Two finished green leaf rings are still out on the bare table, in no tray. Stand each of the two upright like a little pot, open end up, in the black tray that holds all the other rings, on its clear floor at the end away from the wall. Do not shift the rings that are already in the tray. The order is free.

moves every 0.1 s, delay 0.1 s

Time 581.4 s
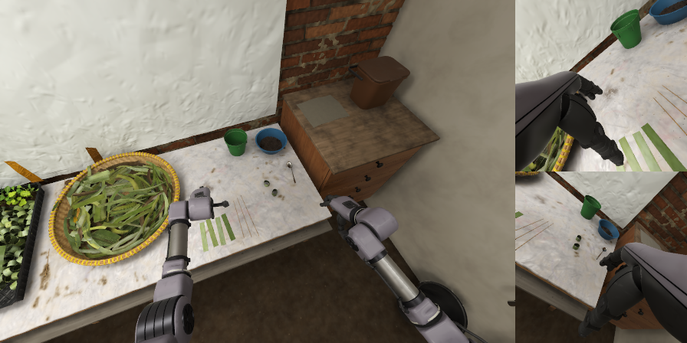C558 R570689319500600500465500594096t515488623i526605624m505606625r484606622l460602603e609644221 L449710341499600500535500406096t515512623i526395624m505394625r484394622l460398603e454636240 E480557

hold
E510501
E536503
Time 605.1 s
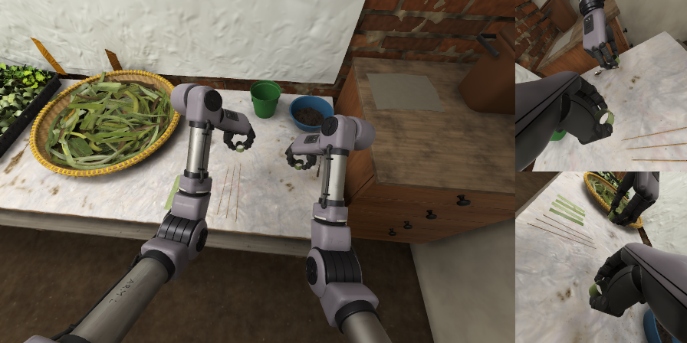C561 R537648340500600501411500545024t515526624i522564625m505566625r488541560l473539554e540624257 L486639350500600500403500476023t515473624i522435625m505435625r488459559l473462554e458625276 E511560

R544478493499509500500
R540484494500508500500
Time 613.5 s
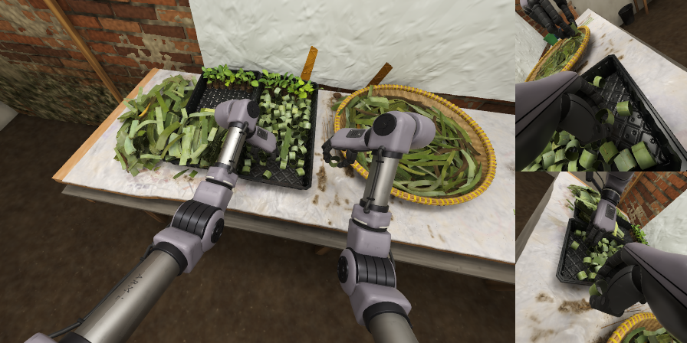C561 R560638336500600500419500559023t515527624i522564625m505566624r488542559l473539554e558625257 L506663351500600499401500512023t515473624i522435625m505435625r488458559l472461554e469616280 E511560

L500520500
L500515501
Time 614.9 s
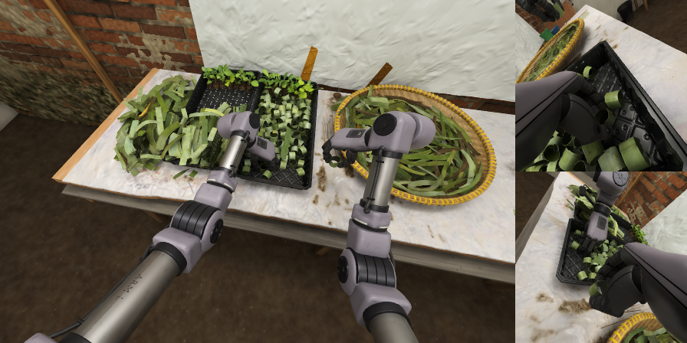C561 R560638336500600500419500559023t516526624i522564625m505565625r488542559l473539554e558625257 L506673351500600500401500512026t515475624i522434625m505433625r488458559l472461554e468616280 E511560

Lt500504500i500496500m500496500
Rt499505500 Lt500503500i500496500m500496500r500501502l500501502
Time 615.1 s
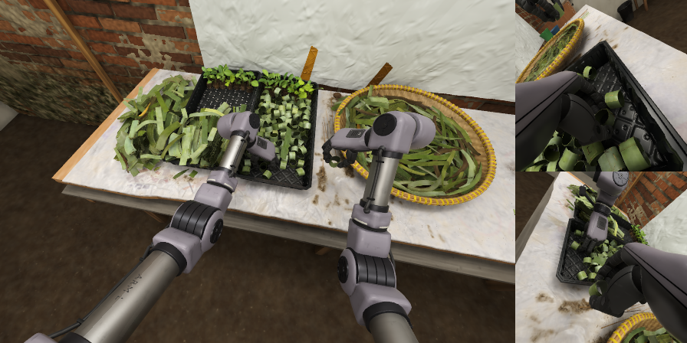C561 R560638336500600500419500559023t516526624i522564625m505565625r488542559l473539554e558625257 L506673351500600500401500512029t515476624i522432625m505432625r488458559l472461554e468616280 E511560

Lr500501505l500501504
Lr500501505
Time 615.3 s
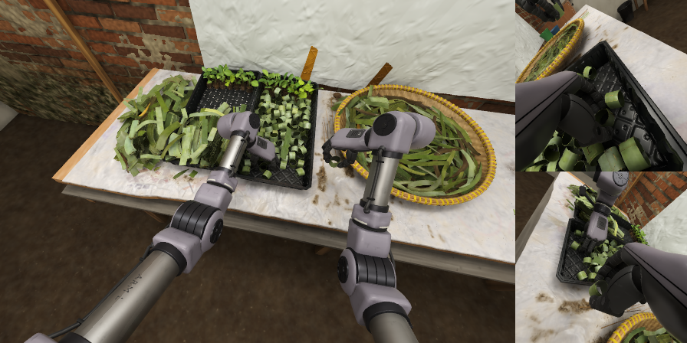C561 R560638336500600500419500559023t515526624i522564625m505565625r488542559l473539554e558625257 L506673351500600500401500512034t515478624i523429625m505429625r488459560l473461555e468616280 E511560

L500495500i500499500r500501505l500501503
R498500500 L500489500
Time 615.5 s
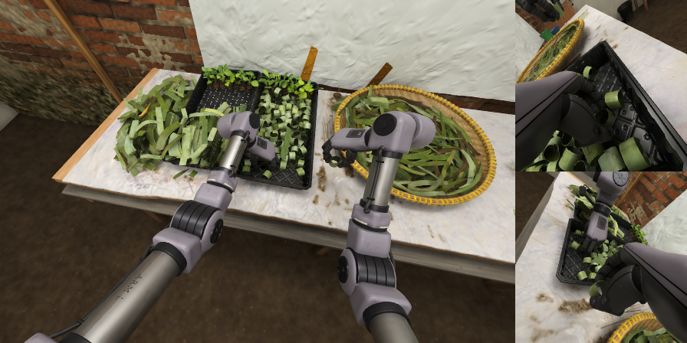C561 R560638336500600500419500559023t514526625i522564625m505565625r488542559l473539554e558625257 L506673351500600500401500512035t515478624i523429625m505429625r489459563l473462558e468616280 E511560

R489500501500498500500t501503499i500499500m500499500r500499501 L500481500
R479500502500496500500r500499502l500500501 L499474500l500500501
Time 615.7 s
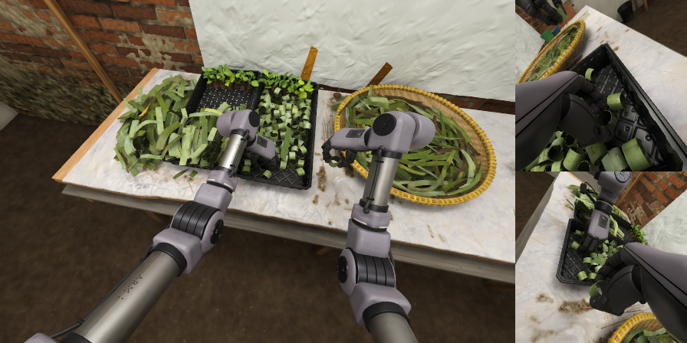C561 R559638336500600500419500559023t514526625i522564625m505565625r488542559l473539554e558625257 L506670351500600500401500512035t515479624i523428625m505429625r489460565l473462559e468617279 E511560

R469501503500494500500t501502499 L498465501
R464503504500493500500t500503500r500500502 L496460501
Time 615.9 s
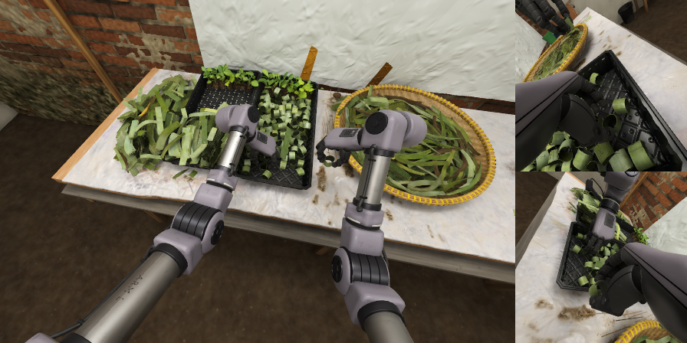C561 R554638336500600500417500556024t515526624i522565625m505566625r488541560l473539554e555625257 L506664351500600500401500512035t515479624i523428625m505429625r489460566l473462559e468617279 E511560

R459507505500492500500t500505499i500498499m500498499r500500501 L490455502
R458511505500491500500i500497499r500500499 L481457503
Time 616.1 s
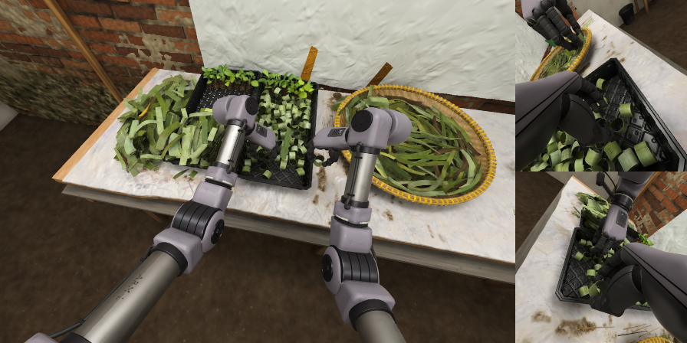C561 R546639337500600500414500551024t515526624i522564625m505566625r489541561l473539555e549624258 L505655351500600500401500512035t515479624i523428625m505429625r489460566l473462559e469616279 E511560

R460521504501491500500t501506499m500497499l500500499 L470464505
R467531503501491500500 L463477506499500499500
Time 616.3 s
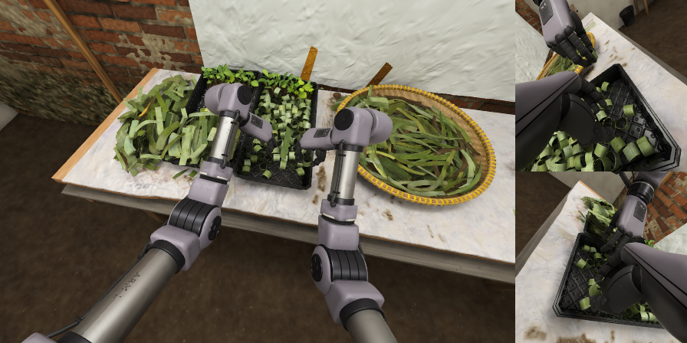C561 R537642338500600500411500545023t515526624i522564625m505565625r488541560l473539555e543623259 L501646352500600501401500512035t515479624i523428625m505429625r489460566l473462560e467615281 E511560

R478539501500493500500i500497500 L462488505
R488539501500496500500t500506499r500501499 L467494504
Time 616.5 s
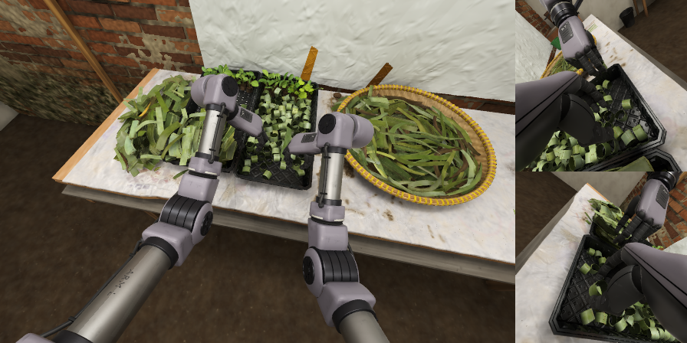C561 R531649339500600500408500539023t515527624i522564625m505565625r488541560l473539554e539623258 L492642353500600500401500511035t515479624i523428625m505429625r489460566l473462560e462615283 E511560

R496537500500498500500 L473497504
R499534500t500504499 L479499504
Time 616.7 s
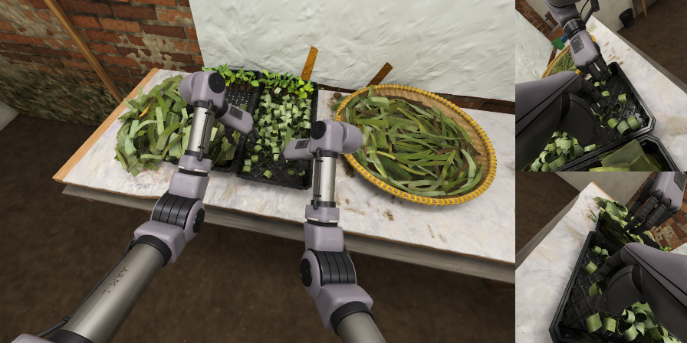C561 R529658339500600500407500537023t515527624i522564626m505565625r488542559l473539554e537624257 L486641354501600500401501511035t515479624i523428625m505429625r489460566l473462560e457615284 E511560

R500529500t500503499i500498499m500498499r500499501 L488500502
R500524500m500499500r500499502l500500501
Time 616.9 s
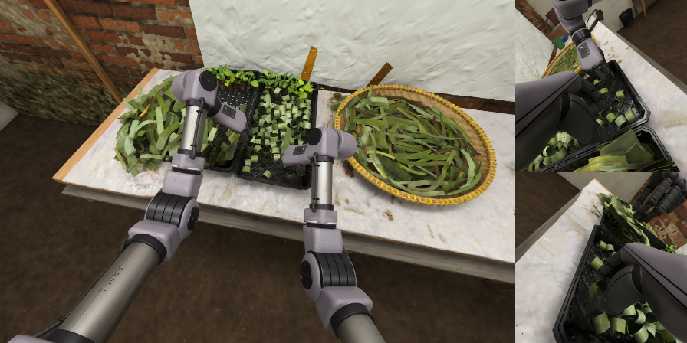C561 R529665339500600499407500537023t515526624i522564626m505565625r488542559l473539554e538625256 L482641355501600500401501511035t515479624i523428625m505429625r489460566l473462560e454615285 E511560

R501519500501500500500t500502500r500499503l500500502
R500515500t500505499m500498500
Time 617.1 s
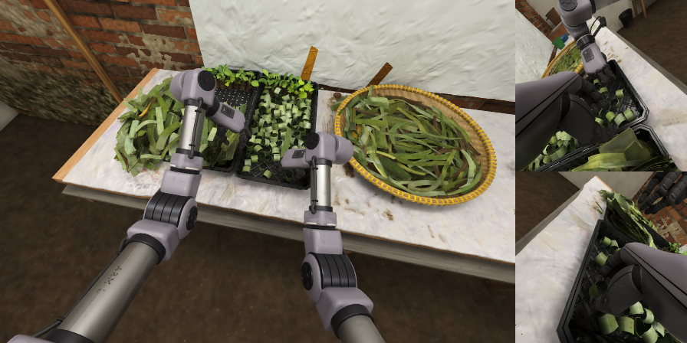C561 R529669339500600500407500537024t515526624i522564625m505565625r489541560l473539554e538626255 L481641355501600500401501512035t515479624i523428625m505429625r489460566l473462560e453615285 E511560

R500510500t501506499i500497500m500497499r500500501
R500506500r500500499l500500499
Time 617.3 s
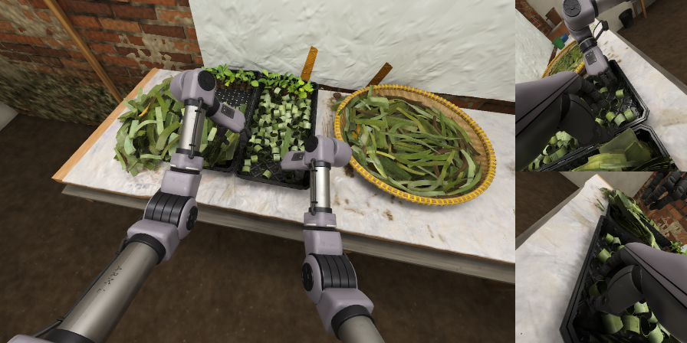C561 R529672339500600500407500537024t515526624i522564625m505565625r489541562l473539556e538627255 L481641355501600500401501512035t515479624i523428625m505429625r489460566l473462560e453615285 E511560

R500503500t501505499
Rt500504499i500498499m500498499
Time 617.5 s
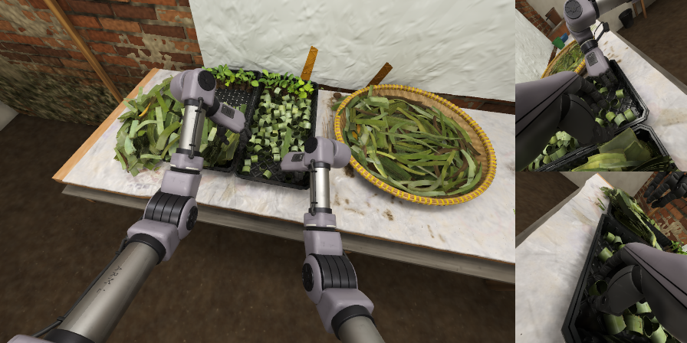C561 R529673339500600500407500537023t515526624i522564626m505565625r489541561l473539555e539627255 L481641355501600500401501512035t515479624i523428625m505429625r489460566l473462560e453615285 E511560

Rt500503499
Rt500502500m500499500r500500501l500500501
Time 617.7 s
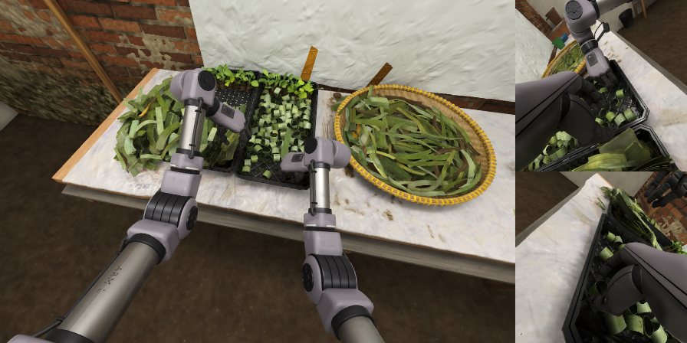C561 R529673339500600500407500537023t515526624i522564626m505565625r489541561l473539555e539627254 L481641355501600500401501512035t515479624i523428625m505429625r489460566l473462560e453615285 E511560

Rt500502500i500499500
Rt500501500m500499500
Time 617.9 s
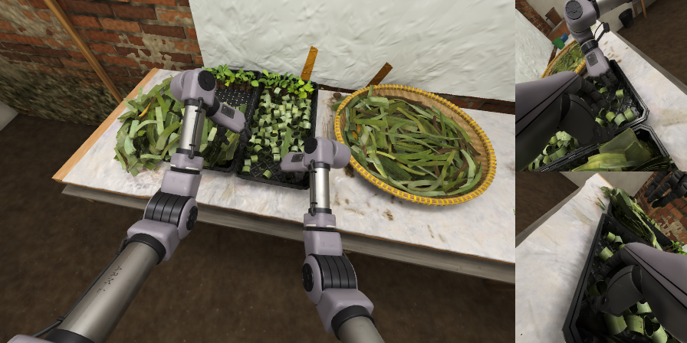C561 R529673339500600500407500537024t515525624i522564625m505565625r489541561l473539555e539627254 L481641355501600500401501512035t515479624i523428625m505429625r489460566l473462560e453615285 E511560

Rt500501500i500501500m500500499r500500499l500500499
Rt500499500m500501500
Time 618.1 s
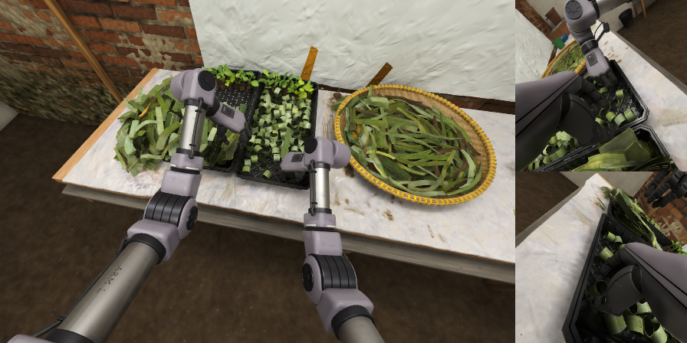C561 R529673339500600500407500537024t515525625i522564626m505565625r489541562l473539556e539627254 L481641355501600500401501512035t515479624i523428625m505429625r489460566l473462560e453615285 E511560

Ri500501500
Rt500499500i500501500m500502500
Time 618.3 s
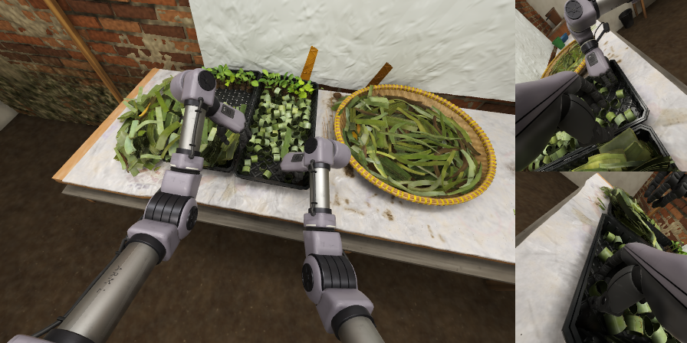C561 R529673339500600500407500537026t515525625i522565625m505566625r489541561l473539555e539627254 L481641355501600500401501512035t515479624i523428625m505429625r489460566l473462560e453615285 E511560

Rt500497500i500503500m500503500
Rt500494500i501509500m500507500r500500502l500500502
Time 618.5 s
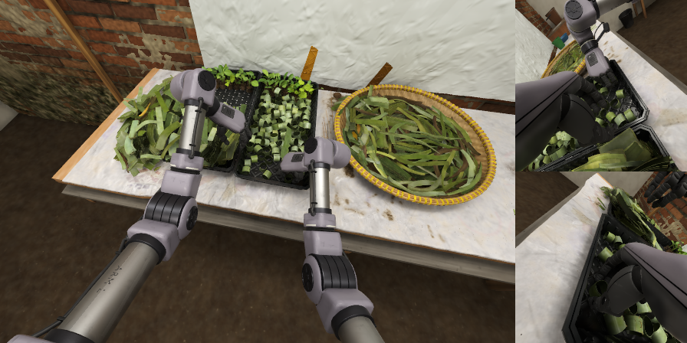C561 R529673339500600500407500537027t515524625i522565625m505567625r489541561l473538555e539627254 L481641355501600500401501512035t515479624i523428625m505429625r489460566l473462560e453615285 E511560

Rt500494500i501510500m500508500r500500503l500499503
Ri501507500r500499504l500499504
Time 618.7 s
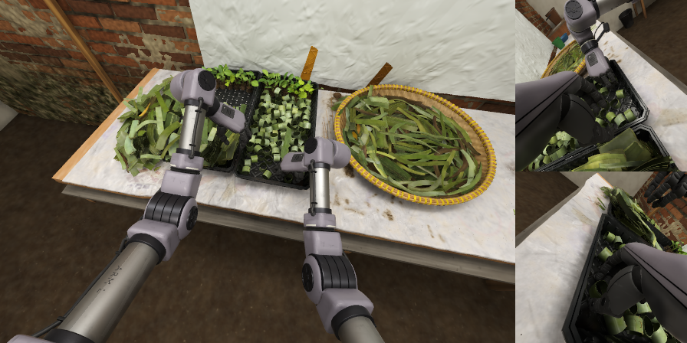C561 R529673339500600500407500537036t515521625i523571626m505571625r489541562l473538556e539627254 L481641355501600500401501512035t515479624i523428625m505429625r489460566l473462560e453615285 E511560

Rt500499500
Rr500500502
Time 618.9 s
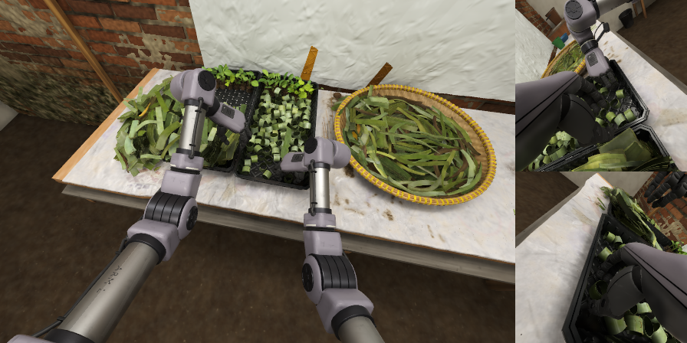C561 R529673339500600500407500537042t515518625i523575625m505575625r489540564l473538558e539627254 L481641355501600500401501512035t515479624i523428625m505429625r489460566l473462560e453615285 E511560

R500499500l500500501
R500495500r500500501
R500489500
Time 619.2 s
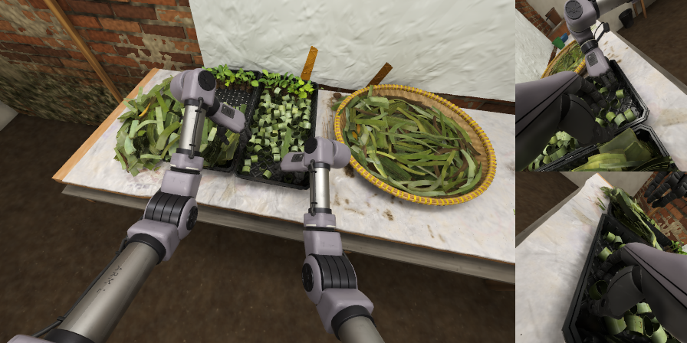C561 R529673339500600500407500537042t515518625i523576625m505576625r489540565l473538559e539627254 L481641355501600500401501512035t515479624i523428625m505429625r489460566l473462560e453615285 E511560

R500483500
R500476500
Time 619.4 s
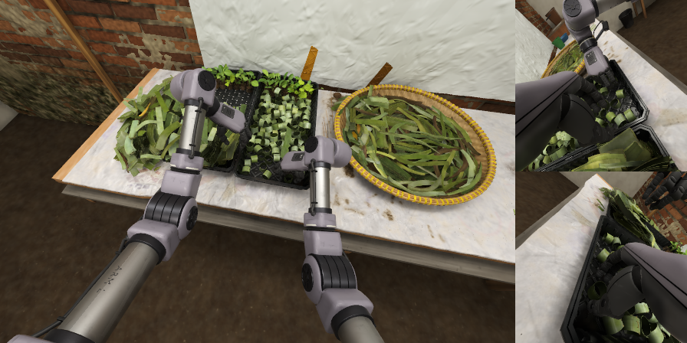C561 R529671339500600500407500537042t515518625i523576625m505576625r489540566l473538559e538627254 L481641355501600500401501512035t515479624i523428625m505429625r489460566l473462560e453615285 E511560

R501469500
R502462500
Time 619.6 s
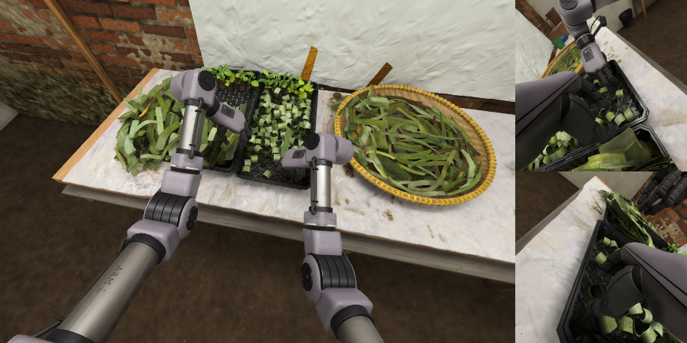C561 R529666339500600500407500537042t515518625i523576625m505576625r489540566l473538559e538626255 L481641355501600500401501512035t515479624i523428625m505429625r489460566l473462560e453615285 E511560

R506458499
R511457498
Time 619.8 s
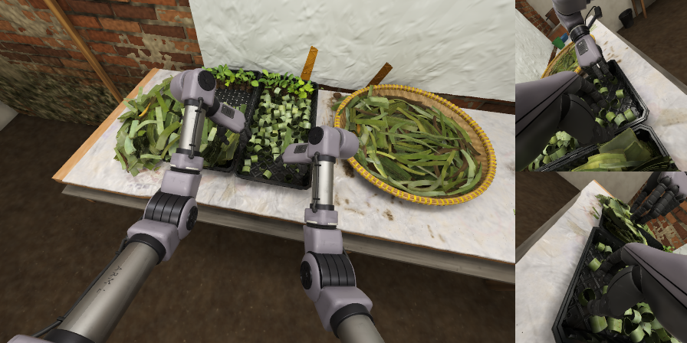C561 R529659339500600501407500537042t515518625i523576625m505576625r489540566l473538559e537625256 L481641355501600500401501512035t515479624i523428625m505429625r489460566l473462560e453615285 E511560

R520464495
R527471493
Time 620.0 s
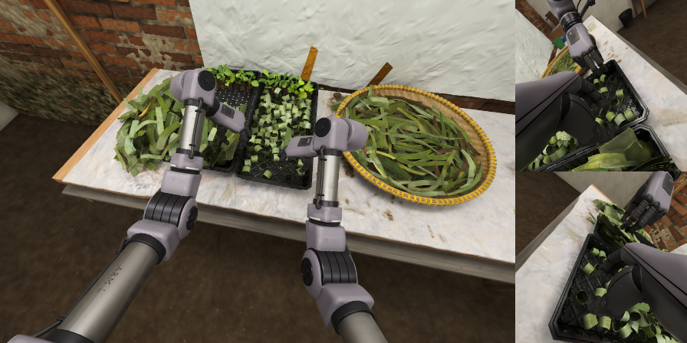C561 R531650338500600501407500537042t515518625i523576625m505576625r489540566l473538559e538623257 L481641355501600500401501512035t515479624i523428625m505429625r489460566l473462560e453615285 E511560

R530483492
R529492492499500500500
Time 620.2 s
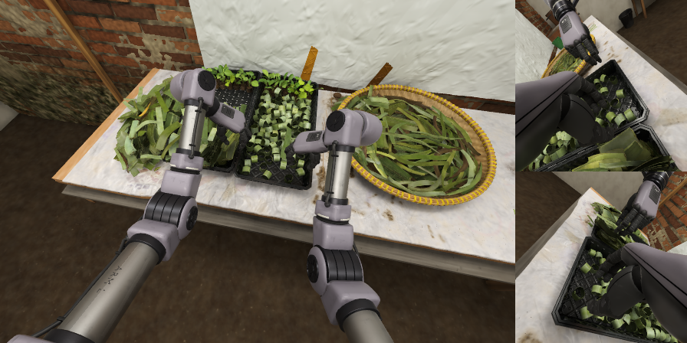C561 R537643337500600501407500537042t515518625i523576625m505576625r489540566l473538559e542623258 L481641355501600500401501512035t515479624i523428625m505429625r489460566l473462560e453615285 E511560

R525497493
R519499495
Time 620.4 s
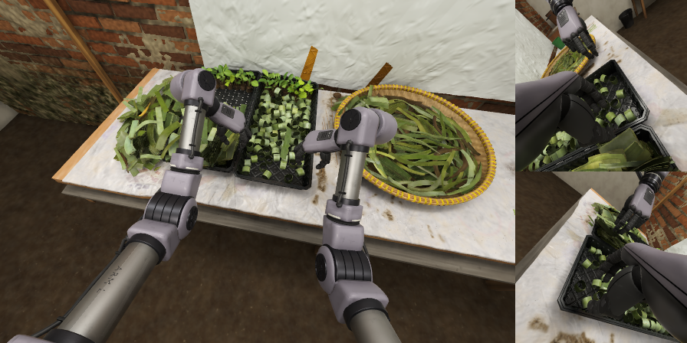C561 R543641335500600500407500537042t515518625i523576625m505576625r489540566l473538559e547623258 L481641355501600500401501512035t515479624i523428625m505429625r489460566l473462560e453615285 E511560

R511500497
hold
